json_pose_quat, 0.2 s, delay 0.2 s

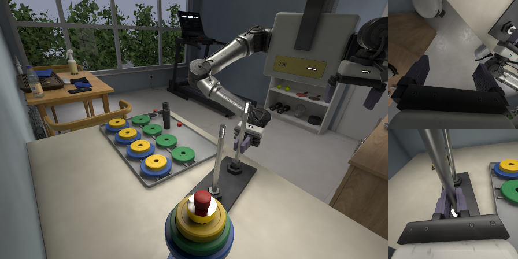R 532 -15 114, 97 6 -23, 6 -100 0, 15. L 382 217 307, 0 0 -100, 34 -94 0, 94. Base. Camera 1082 203 479, -70 -53 -48, -63 78 6
{"right": {"position": [0.532, -0.015, 0.114], "rotation": [0.017, -0.783, -0.025, -0.622], "gripper": 0.015}, "left": {"position": [0.382, 0.217, 0.307], "rotation": [0.001, 0.985, 0.173, 0.001], "gripper": 0.094}, "base": [0.000, 0.000, 0.000]}

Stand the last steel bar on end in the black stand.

{"right": {"position": [0.534, -0.016, 0.112], "rotation": [0.020, -0.780, -0.022, -0.625], "gripper": 0.000}, "left": {"position": [0.383, 0.217, 0.307]}}
